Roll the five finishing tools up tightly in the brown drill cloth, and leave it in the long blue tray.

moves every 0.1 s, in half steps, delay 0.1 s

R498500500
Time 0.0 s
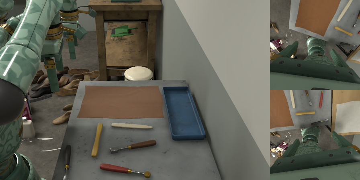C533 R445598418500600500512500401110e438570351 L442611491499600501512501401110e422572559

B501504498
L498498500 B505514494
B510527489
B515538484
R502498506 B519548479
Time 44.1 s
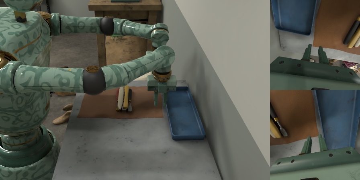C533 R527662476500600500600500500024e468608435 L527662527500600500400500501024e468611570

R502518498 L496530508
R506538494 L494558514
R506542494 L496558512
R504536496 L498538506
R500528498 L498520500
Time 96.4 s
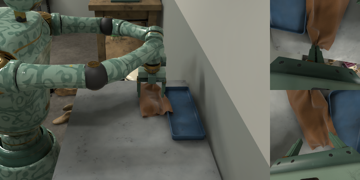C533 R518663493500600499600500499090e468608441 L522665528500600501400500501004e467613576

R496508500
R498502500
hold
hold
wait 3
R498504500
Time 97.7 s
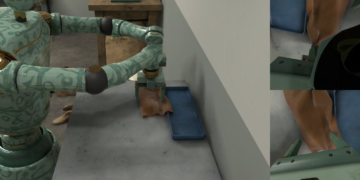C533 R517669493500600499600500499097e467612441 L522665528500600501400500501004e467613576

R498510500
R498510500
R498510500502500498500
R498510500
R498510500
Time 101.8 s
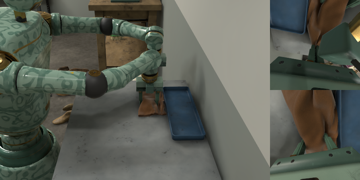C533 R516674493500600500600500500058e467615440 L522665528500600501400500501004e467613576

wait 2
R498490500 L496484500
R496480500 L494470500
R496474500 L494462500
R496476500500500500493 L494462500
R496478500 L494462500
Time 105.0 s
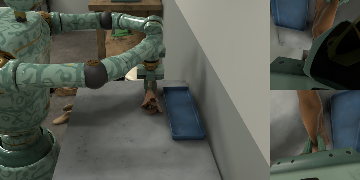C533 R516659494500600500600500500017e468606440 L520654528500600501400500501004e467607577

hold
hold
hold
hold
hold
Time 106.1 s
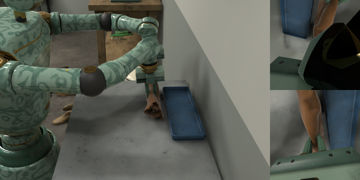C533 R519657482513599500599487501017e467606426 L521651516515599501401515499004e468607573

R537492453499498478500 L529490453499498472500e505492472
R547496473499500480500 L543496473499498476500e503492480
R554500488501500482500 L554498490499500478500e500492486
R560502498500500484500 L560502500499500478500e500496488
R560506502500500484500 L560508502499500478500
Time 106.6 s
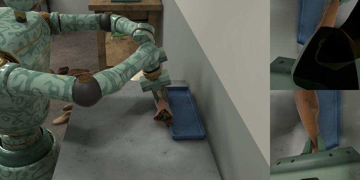C533 R530656471531595500595469502017e465607417 L530650506538593501407538497003e469605566

R550516504500500488500 L550518504500500484500
R538524503 L538528503500500492500e500514484
R530530501500500496500 L532534503e500510484
R528532501 L528536503e501514480
R528532501 L530536503
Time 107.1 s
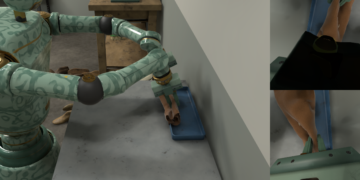C533 R542660471539592500592461502017e466611424 L543656506548588500412548497003e469607561

R528524501 L532532501
R524522501 L530530501500500498500
R522514503 L526528501
R518508503 L520526503
R516506502 L516526502
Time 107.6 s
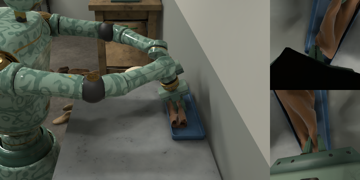C533 R550666471539592500592461502017e467614432 L551665506548588500412548497003e469613553

R510506500 L510518500
L502506498
hold
hold
hold
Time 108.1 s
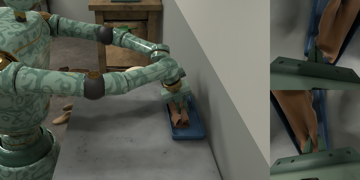C533 R552667472539592500592461503017e467614436 L553669506548588500412548497003e468615549

R500500502500500500500
hold
hold
R498498500
R500500500
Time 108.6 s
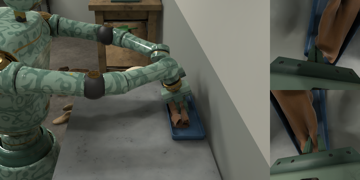C533 R552667472539592500592461503017e467614437 L553669506548588500412548497003e468615549

R506506500 L500500500
R510510500500500500510 L502502500500500500517
R508508500
hold
L500500500
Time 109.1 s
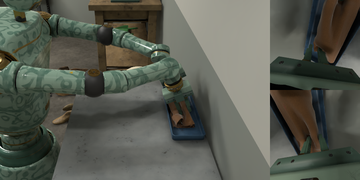C533 R553668472539592500592461503026e467614440 L553669506548588500412548497020e468615548

R498506498 L498496502
R492488498 L492478504
R484468498 L484458508
R480452497 L478448511
R476448493500500498504 L474448513500500502508
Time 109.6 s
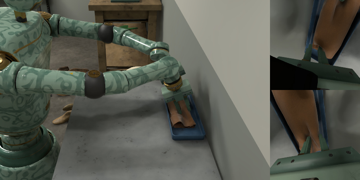C533 R552665472539592500592461503027e467613436 L552665507548588500412548497020e469613553

R473448479 L463442517500500504500
R465446463500500502507 L453434523500500506514
R458442449 L443428528500500508500
R454442441500500500506e481478415 L439428530500500510511
R452444434 L441434528500500510500
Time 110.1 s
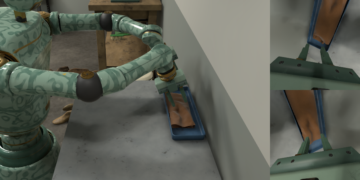C533 R544651465540592499592460503038e466605420 L542649512545589500411545497039e469603567

R454446435500500502506 L447440526500500510500
R456446439 L463458519500500508500
R460450445 L480478509
R473468461 L492492502
R487484480
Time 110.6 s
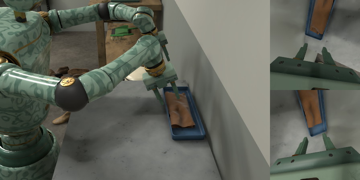C533 R532637449540592500592460503050e458599400 L531637518540592500408540497050e466595577

R494494494
hold
hold
hold
hold
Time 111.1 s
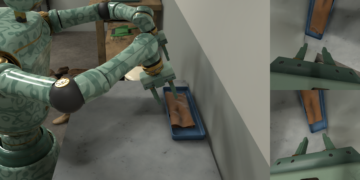C533 R530635446539592500592461503050e457598398 L530636518539592500408539497050e466594577

hold
hold
hold
hold
hold
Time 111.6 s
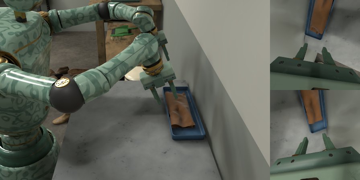C533 R530635446539592500592461503050e457598398 L530636518539592500408539497050e466594577

done
